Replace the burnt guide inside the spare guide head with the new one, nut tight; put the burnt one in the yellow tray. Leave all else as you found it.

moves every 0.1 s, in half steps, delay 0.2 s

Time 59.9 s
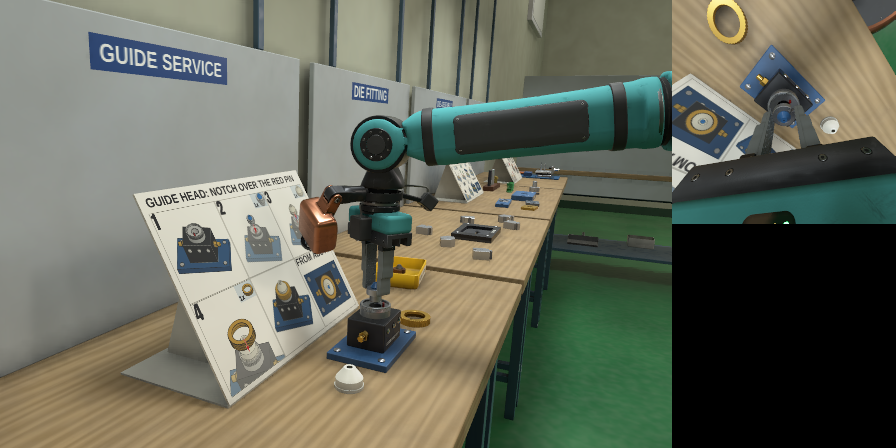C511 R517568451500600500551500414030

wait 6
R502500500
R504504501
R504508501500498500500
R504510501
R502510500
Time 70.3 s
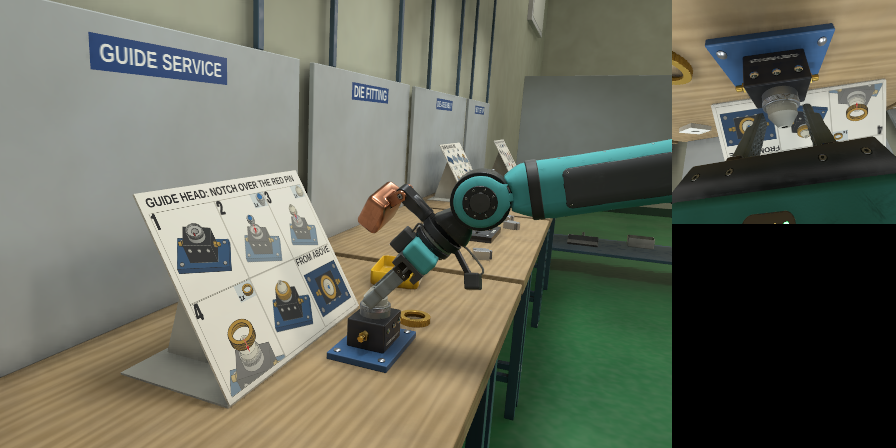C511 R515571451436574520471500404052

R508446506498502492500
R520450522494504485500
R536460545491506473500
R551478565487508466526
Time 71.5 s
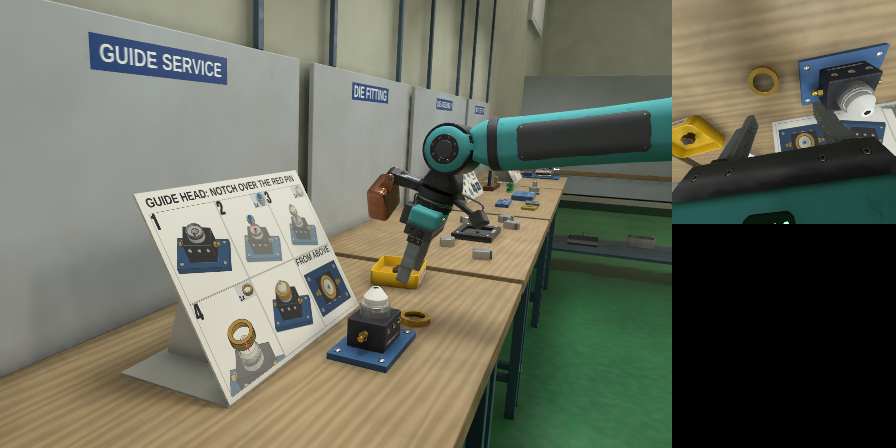C511 R533568474474596510461499408078

R515568517489506472500
R508546506493504481500
R504524501
hold
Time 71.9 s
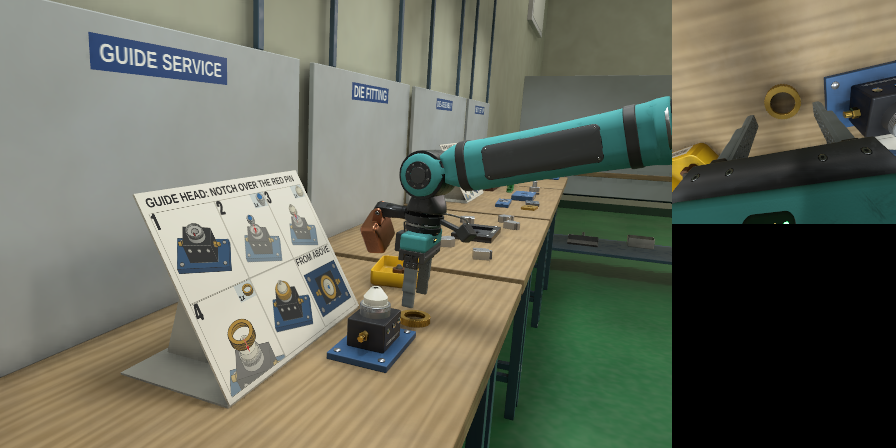C511 R538583481497600501457499410078

R501500498500500498500
hold
hold
hold
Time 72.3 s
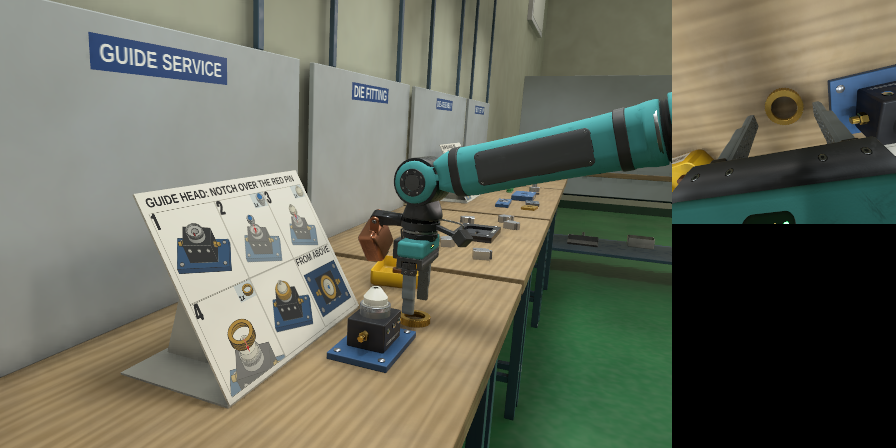C511 R538585481500600500456500410078

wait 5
R504514499500500500492
R504530499
R504538499
R502532500
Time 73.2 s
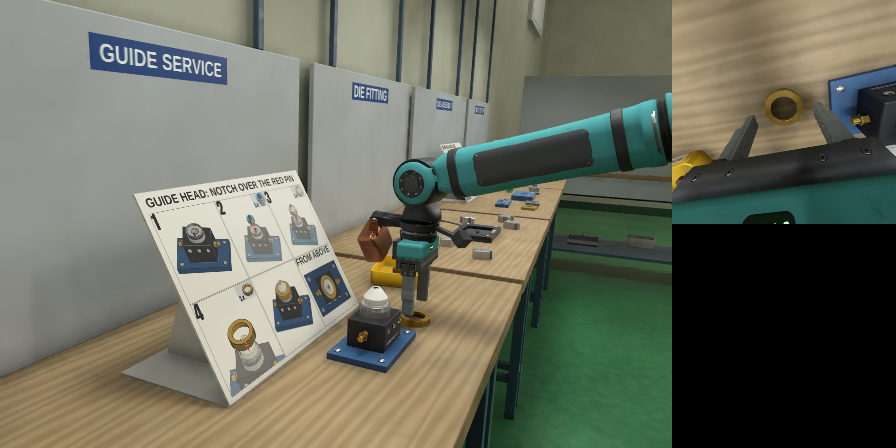C511 R538586481500600500456500410078

R502520500
R501510498
hold
hold
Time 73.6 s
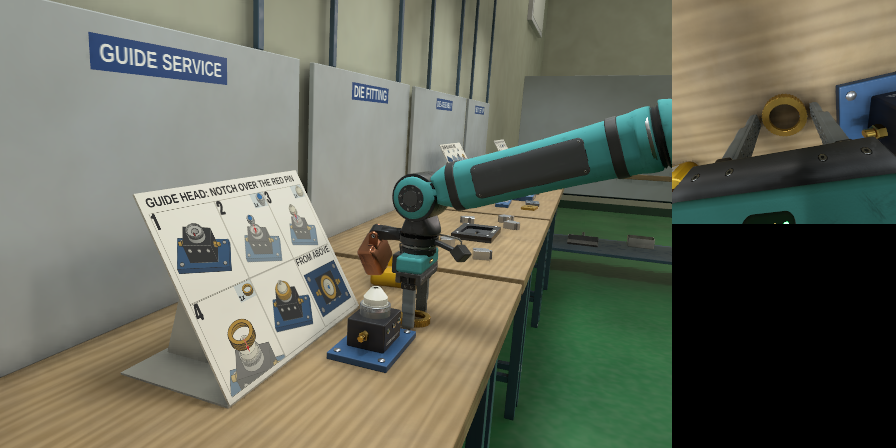C511 R538592481500600500456500410070

hold
R502498500500500502476
hold
hold
hold
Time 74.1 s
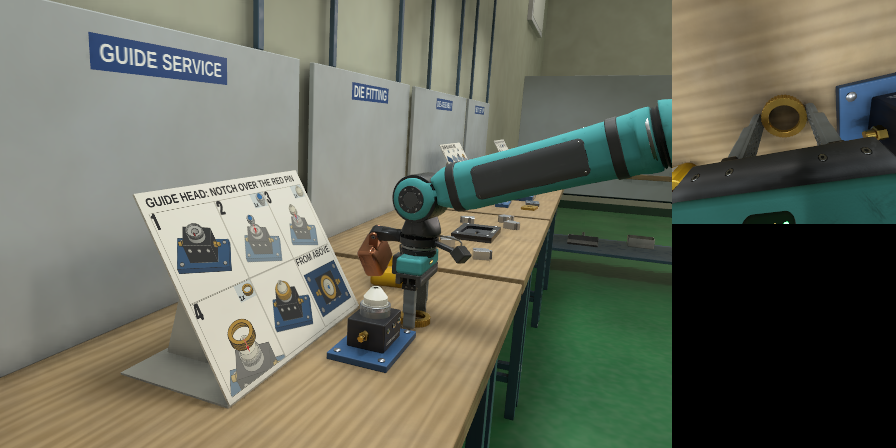C511 R538592480500600500456500410060

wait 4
R500498500500500500500
hold
hold
hold
R502482500500494500500
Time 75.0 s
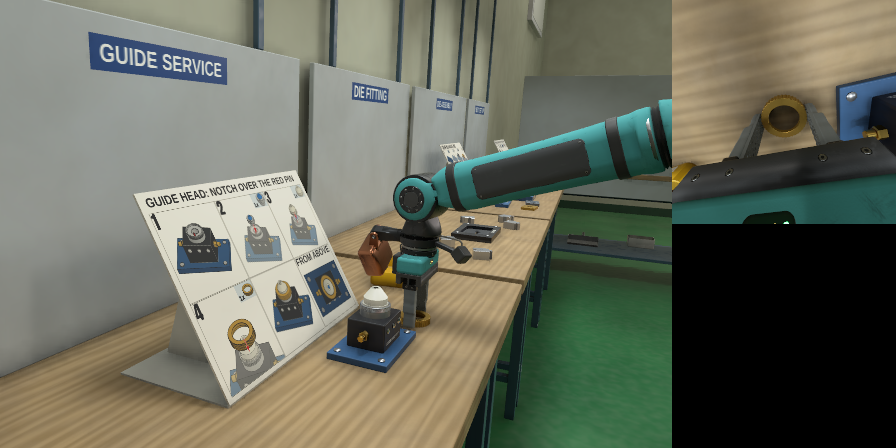C511 R538592481500600500456500410058

R501464498500486500500
R498442492500474500500
R495430487500462500500
R487426481500456500500
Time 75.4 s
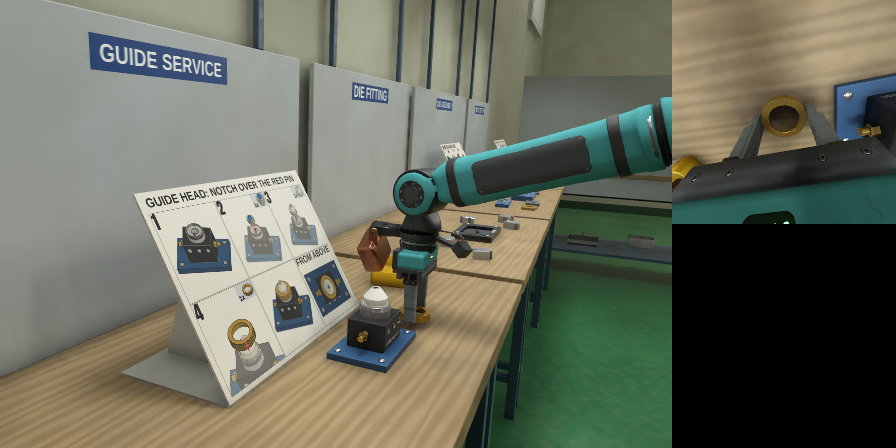C511 R538589481500600500461500408058

R483428473500452500500
R477434467500452500500
R474438461498452500500
R470442456498454500500
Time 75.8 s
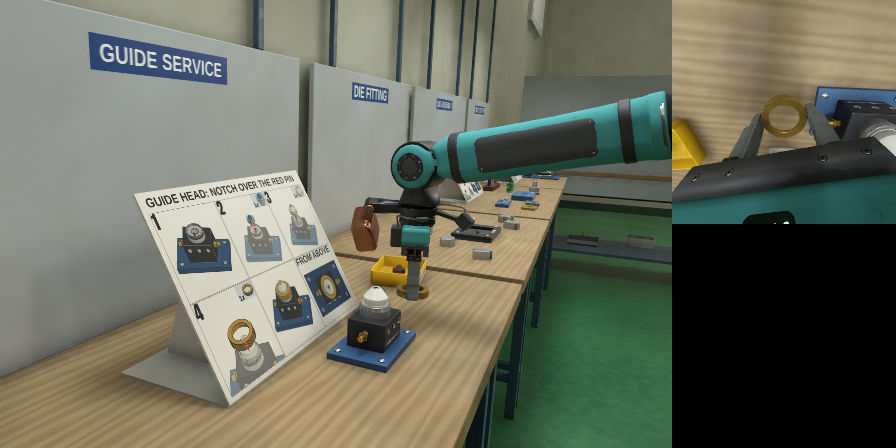C511 R536577477500600500487500401058

R467446452498454500500
R466452449500452500500
R462458446500452500500
R461466442500452500500
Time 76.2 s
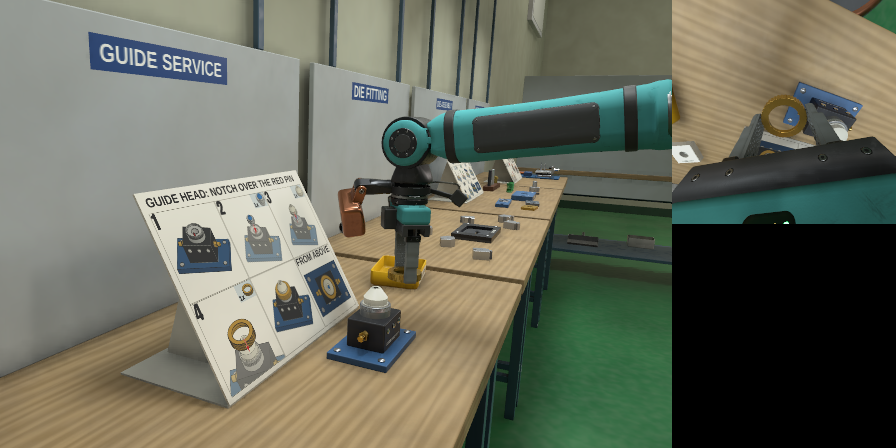C511 R531568470500600500512500401058

R458472440498454500500
R458484440498454500500
R461496442498454500500
R467516451498456500500
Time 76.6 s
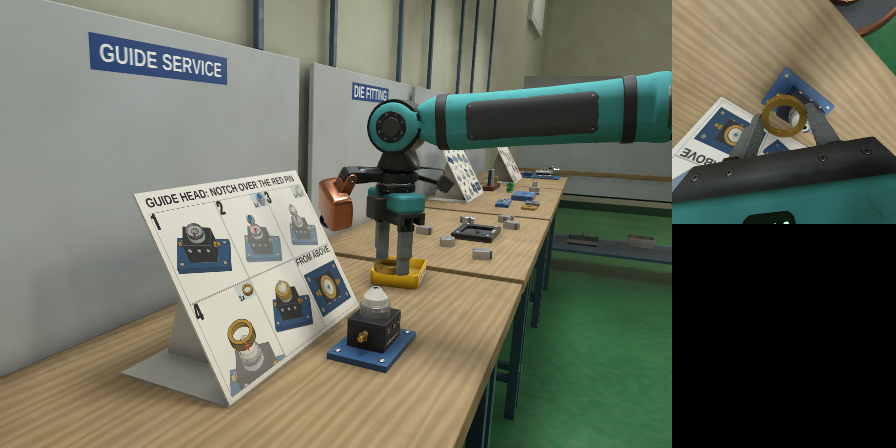C511 R523561459500600500544500410058

R477534465498460500500
R489546480500474500500
R496546491
R501532498
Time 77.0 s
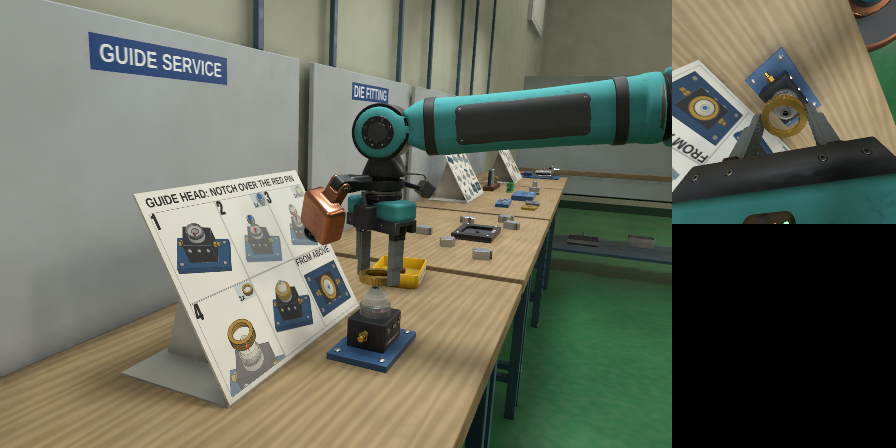C511 R518564452500600500564500423058

hold
hold
hold
R502498500
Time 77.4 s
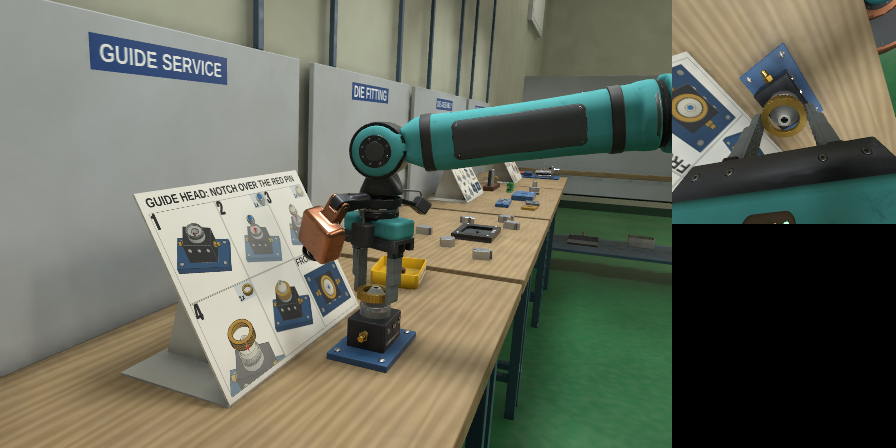C511 R517570451500600500568500427058

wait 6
R504500499
R504504499
R504508501
R504508501
R502510500
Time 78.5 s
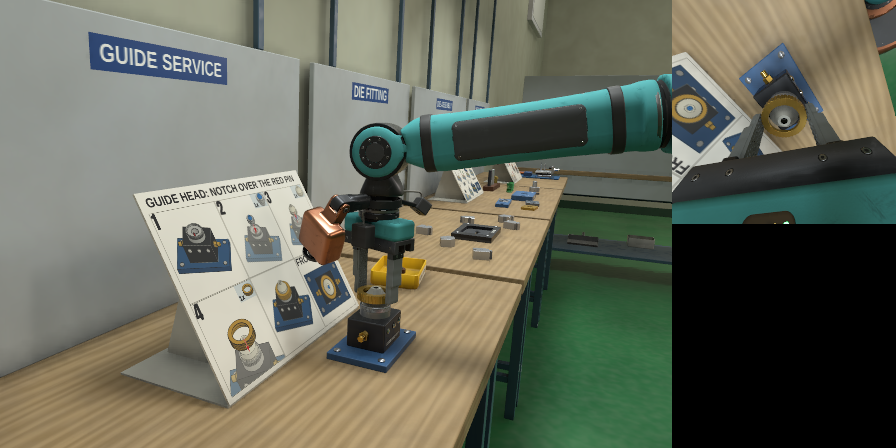C511 R517571451500600500568500427058

R502508500
R502508500
hold
hold
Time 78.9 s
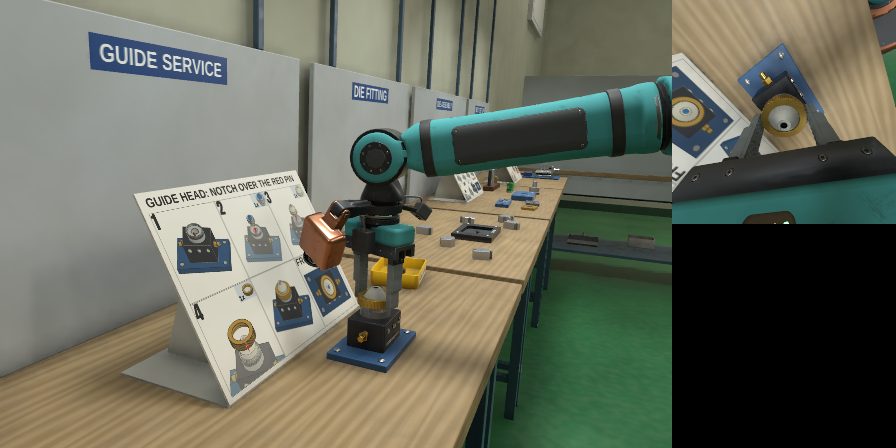C511 R517573451500600500568500427058

R502498500
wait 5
R502498500500516500500
R502498500500536500500
R502498500500572500500
R502498500500604500500
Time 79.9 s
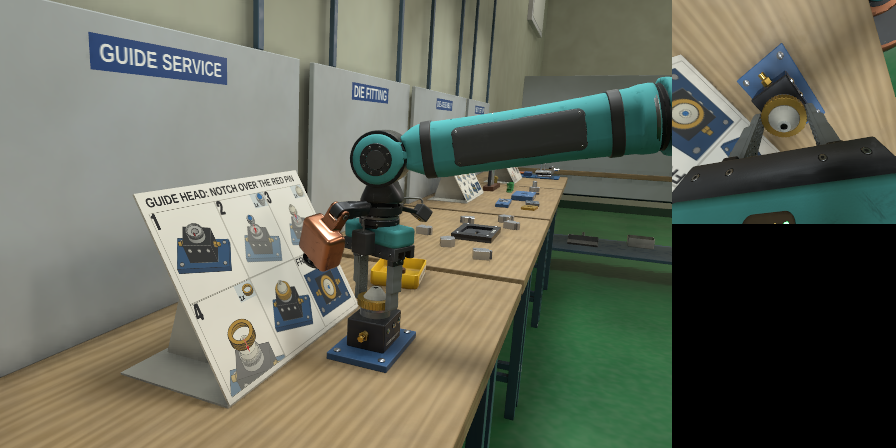C511 R517573451500600500565500424058

R502500500500626502500
R502500500500632502500
R502500500500634502500
R502500500500634500500
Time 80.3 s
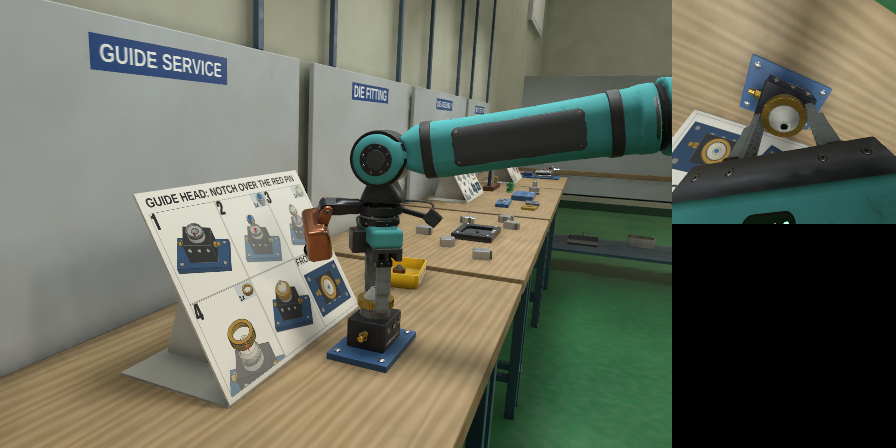C511 R517573451500600500507500400058

R502500500500634500500
R502500500500634500500
R502500501500634500500
R502500501500634500500
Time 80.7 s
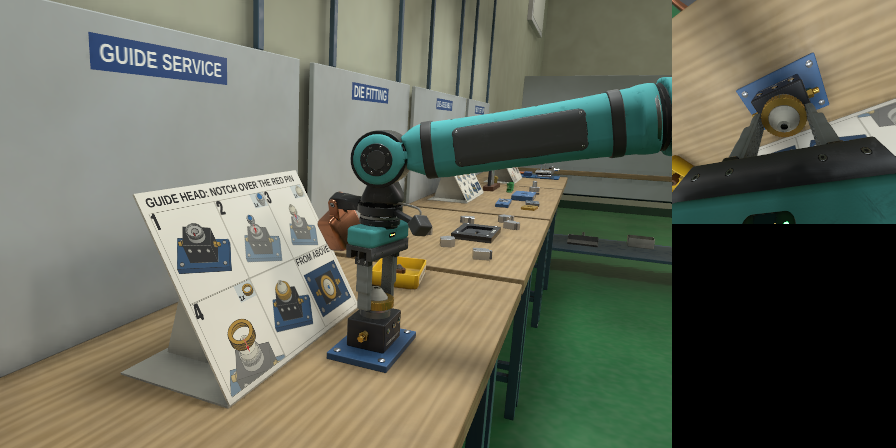C511 R517573451500600500440500420058

R502498501500634500500
R502498500500634500500
R502498500500634500500
R502498500500634498500
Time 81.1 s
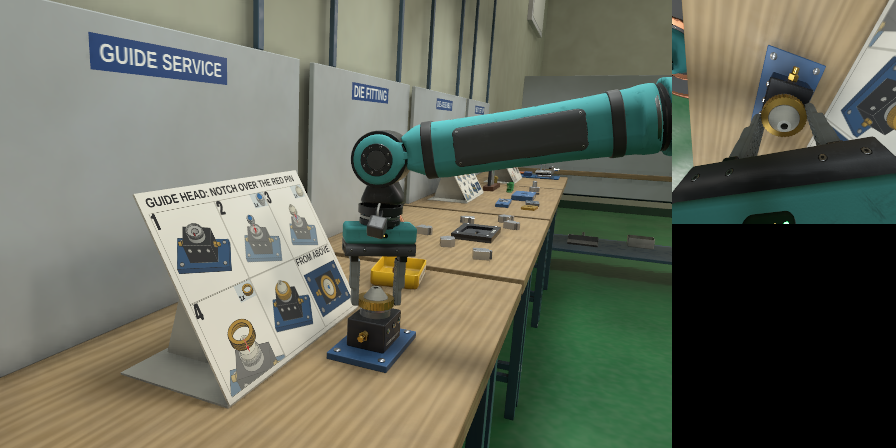C511 R517573451500600500400500490058

R502498500500634498500
R502498500500634500500
R502498500500634500500
R502498500500630500500
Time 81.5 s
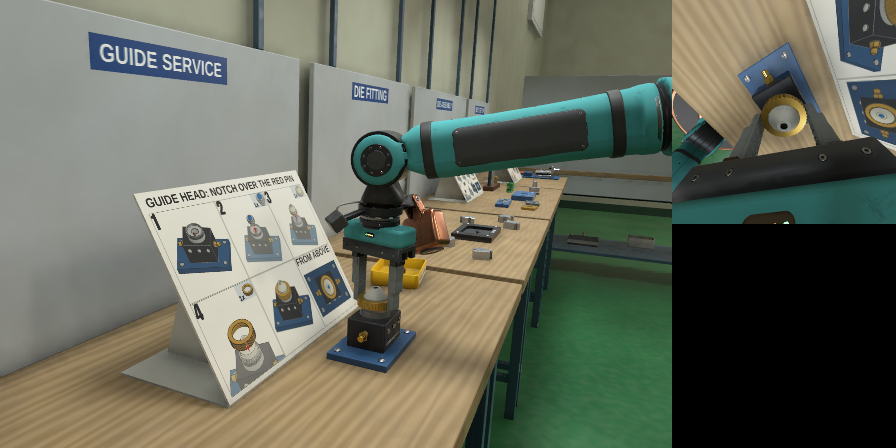C511 R517573451500600500432500574058

R502498500500602500500
R502498500500568500500
R502498500500534500500
R500498500500510500510
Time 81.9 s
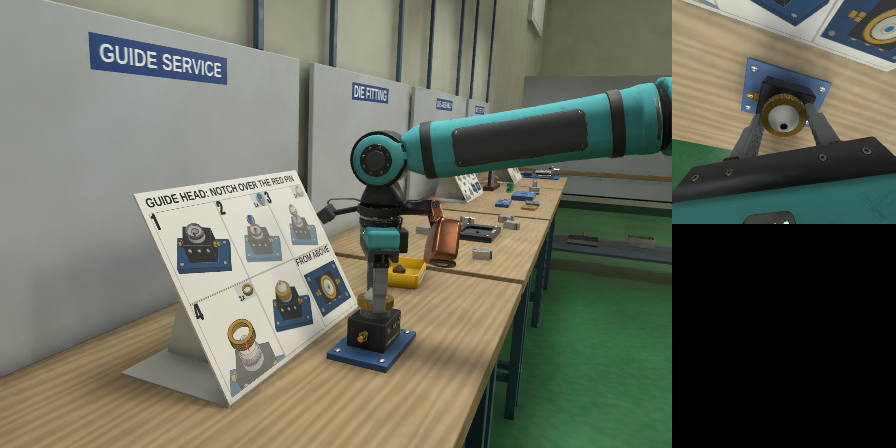C511 R517574451500600500493500600058

R500496500500476500500
R502496500500444500500
R502496500500410500500
R502498500500388500500
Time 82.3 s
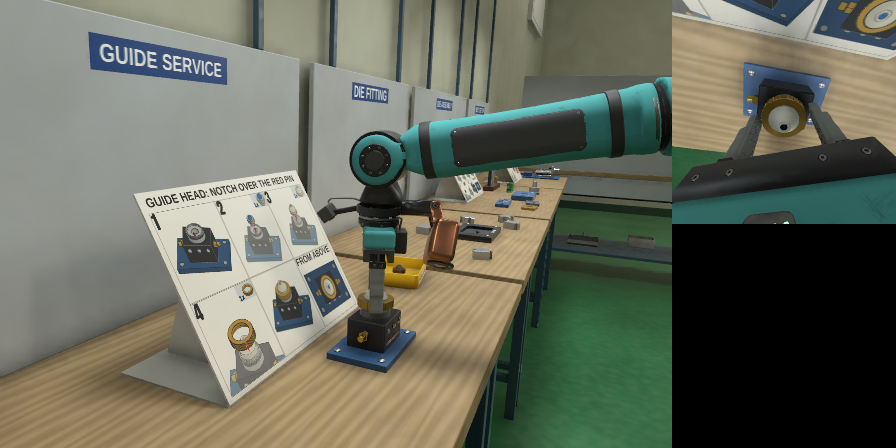C511 R517573451500600500500500600068

R502498500500374500500
R502498500500372500500
R504498499500372500500
R502498500500372500500
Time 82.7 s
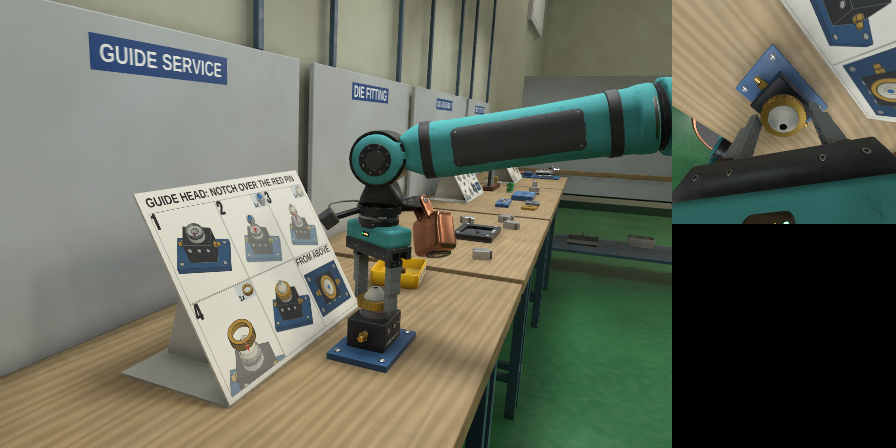C511 R517573451500600500437500578068

R502498500500372500500
R502498500500372502500
R502498500500372502500
R502498500500372502500
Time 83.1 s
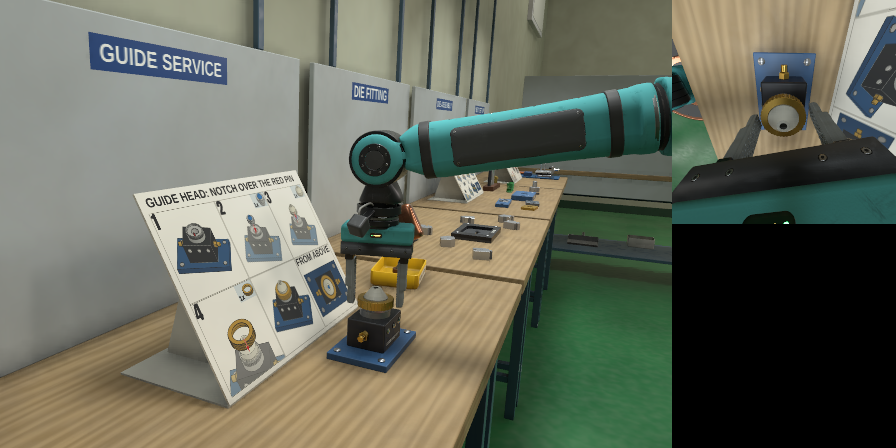C511 R517573451501600500402501520068

R502498500500372500500
R502498500500372500500
R502498500500372500500
R502498500500372500500
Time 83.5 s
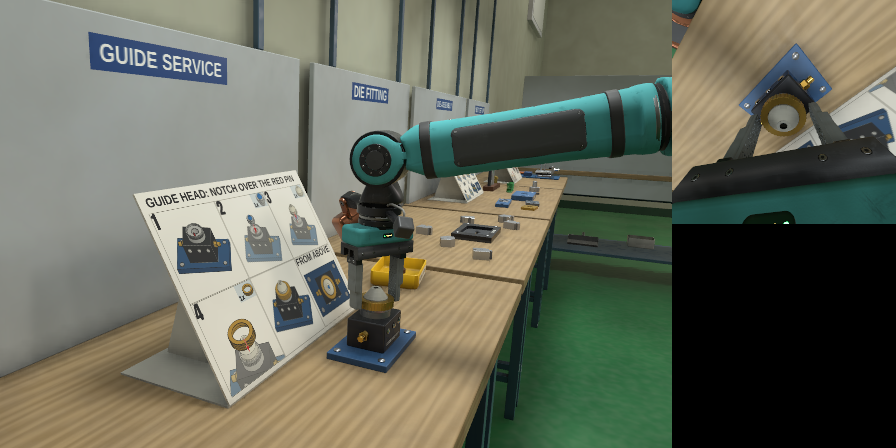C511 R517573451500600500423500437068

R502498500500372500500
R502498500498372500500
R504496499498372500500
R504496499498372500500
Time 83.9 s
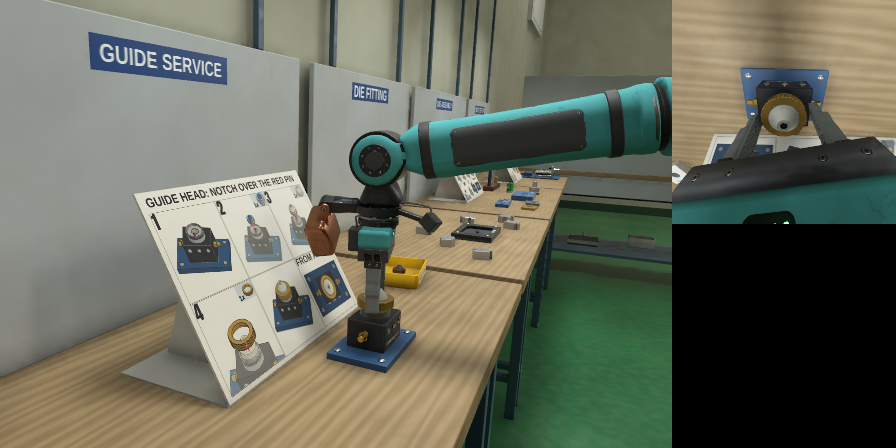C511 R517574451500600500491500400068

R502498500500372500500
R502498500500372500500
R502498500500372500500
R502498500498372500500
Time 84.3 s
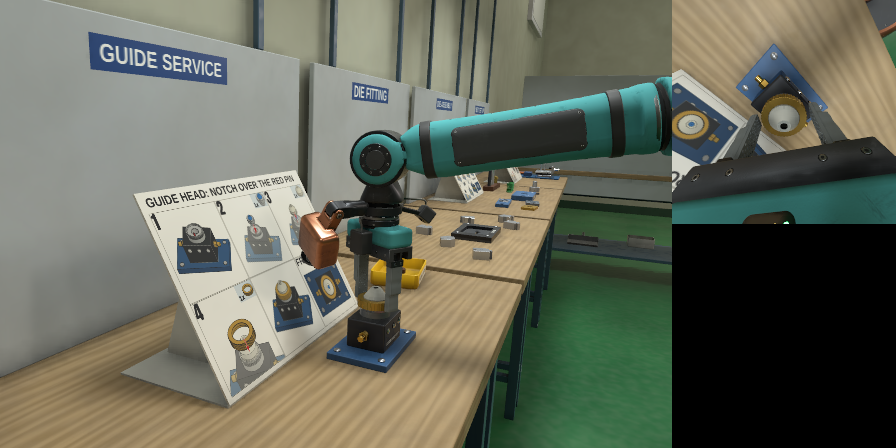C511 R517573451500600500564500423068

R502498500498370500500
R502498500500370500500
R502498500500372500500
R502498500500372500500
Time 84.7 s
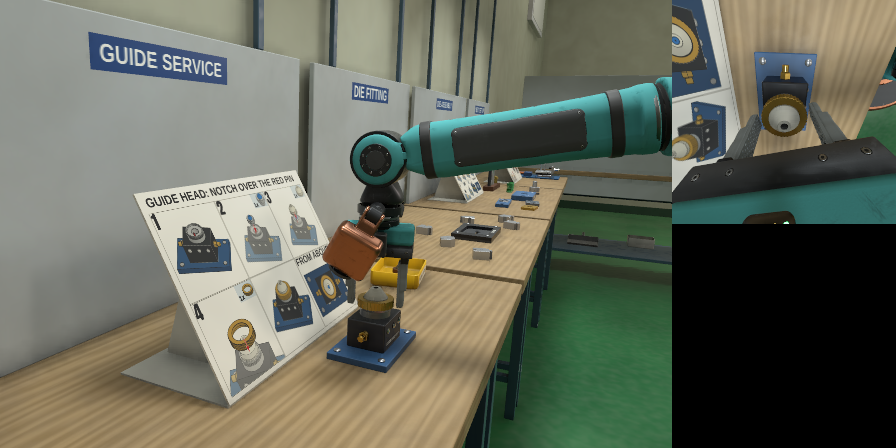C511 R517573451500600500598500482068

R502498500500372500500
R502498500500380500500
R502498500500416500500
R502498500500458500500
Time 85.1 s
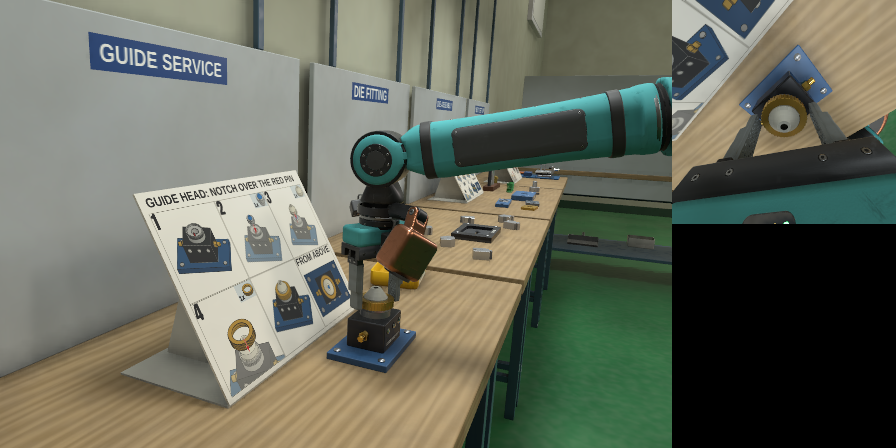C511 R517573451500600500576500565068

hold
R502496500500500500478
hold
R502498500
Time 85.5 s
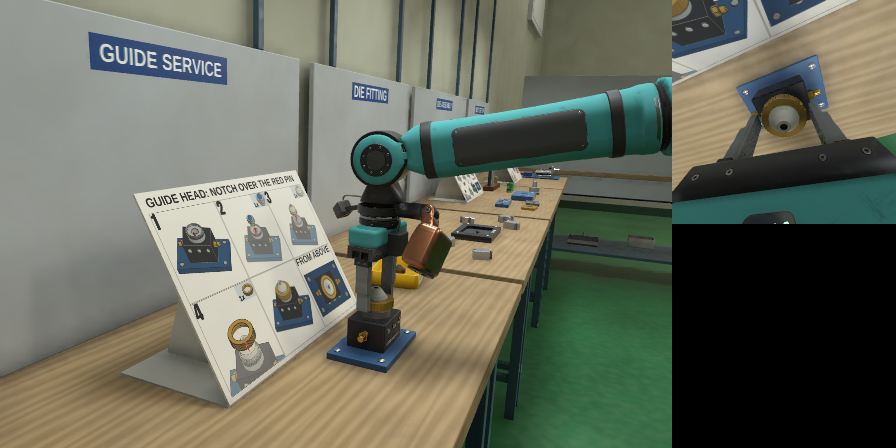C511 R517573451500600500555500584068

hold
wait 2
R502498500500536500500
R502498500500574500500
R502498500500610500500
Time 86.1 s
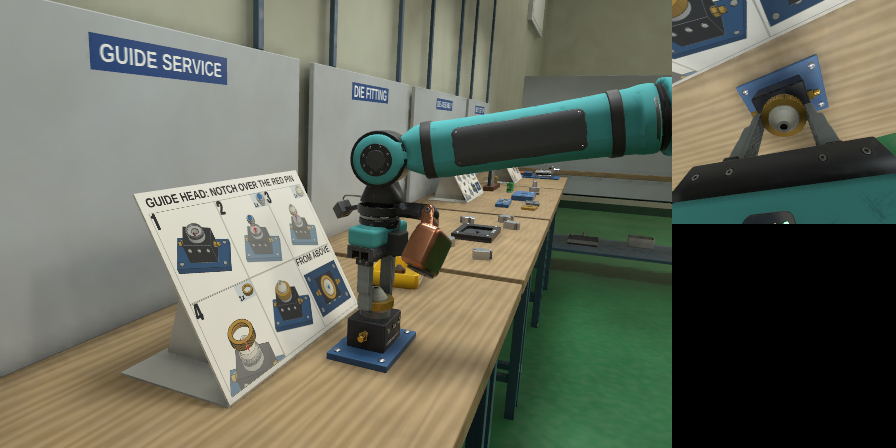C511 R517573451500600500556500583057

R502498500500624500500
R502498500500630500500
R502498500500632500500
R502498500500634500500
